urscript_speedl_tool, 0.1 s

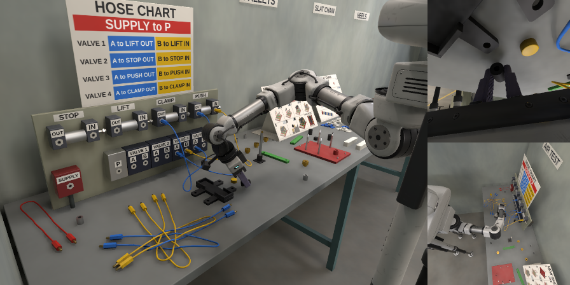R 123 477 847, 52 84 13, -25 0 97, 19. Base. Camera 504, 1 36 93, 100 -2 0

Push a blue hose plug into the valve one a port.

speedl(in_tool([-0.057, -0.008, -0.064, 0.00, 0.76, 0.00]), a=5)
rq_move(255)
set_base([0.000, 0.000, 0.00])
